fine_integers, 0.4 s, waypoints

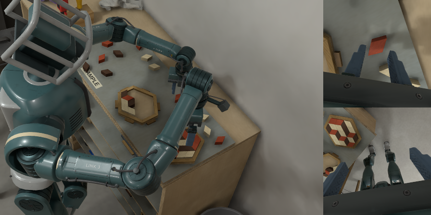R 476 -69 396, 0 0 -100, 0 -100 0, 110. L 483 362 64, -1 0 -100, 100 -8 -1, 40. Base. Camera 319 -927 1527, 5 63 -77, 100 3 8
47601,-6946,39632,31416,-13,-2,11000,48349,36152,6429,-23021,-21283,15,3970,0,0,0

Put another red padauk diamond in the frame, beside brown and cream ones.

47617,-6937,39625,31414,-13,-4,11000,48268,36104,4025,-23114,-21182,15,3970,-13,-8,3
